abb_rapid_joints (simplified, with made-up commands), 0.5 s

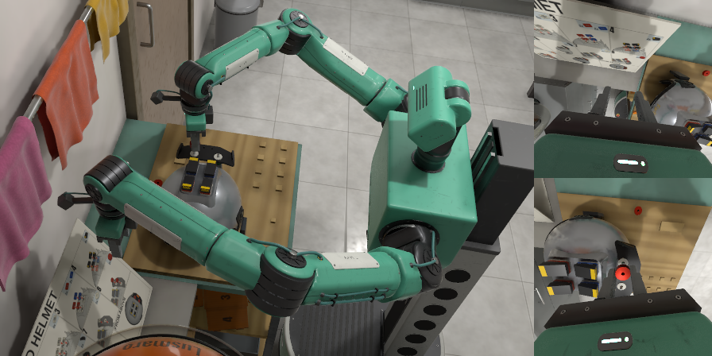R joints 112 18 -95 79 -69 95 -136, 627 -43 278, -1 0 -100, 29 -96 0, 26. L joints 126 33 -124 65 -58 92 26, 705 317 312, 0 0 -100, 4 -100 0, 45. Torso joints 504. Base. Camera 388 966 1350, 3 -66 -75, -98 -15 10
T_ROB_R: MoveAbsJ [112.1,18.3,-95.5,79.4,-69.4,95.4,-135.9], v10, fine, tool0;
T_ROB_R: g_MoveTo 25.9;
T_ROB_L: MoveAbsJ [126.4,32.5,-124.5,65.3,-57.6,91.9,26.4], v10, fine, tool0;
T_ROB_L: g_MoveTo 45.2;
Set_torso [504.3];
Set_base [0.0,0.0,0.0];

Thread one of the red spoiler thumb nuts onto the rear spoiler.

T_ROB_R: MoveAbsJ [111.4,18.3,-95.6,79.7,-70.0,94.8,-136.6], v20, fine, tool0;
T_ROB_R: g_MoveTo 19.9;
Set_base [0.0,-0.1,0.0];
